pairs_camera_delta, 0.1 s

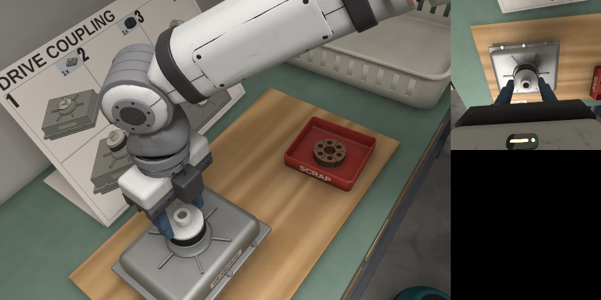R -62 89 567, 9 67 74, 63 -62 48, 51. Camera 1442, -9 -67 -74

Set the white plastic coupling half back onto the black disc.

position x=-1 y=-15 z=-17 grip=+19
